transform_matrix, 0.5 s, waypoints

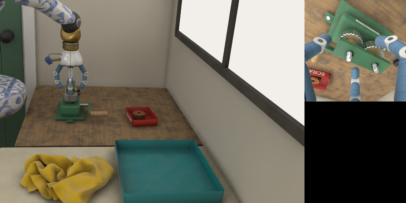R 401 16 114, 1 0 -100, -1 100 0, 81, tips 0 -53 147, 40 23 147, -40 23 147. Base. Camera 444 -1360 586, 19 92 -35, 98 -17 8
matrix: -1.000 -0.007 0.006 0.401 -0.007 1.000 -0.001 0.016 -0.006 -0.001 -1.000 0.114; gripper: 0.081; thumb: 0.000 -0.053 0.147; index: 0.040 0.023 0.147; middle: -0.040 0.023 0.147
base: 0.000 0.000 0.000

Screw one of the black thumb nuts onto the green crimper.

matrix: -1.000 0.002 0.010 0.401 0.002 1.000 0.004 0.016 -0.010 0.004 -1.000 0.130; gripper: 0.078; thumb: 0.000 -0.047 0.147; index: 0.041 0.024 0.147; middle: -0.041 0.023 0.147
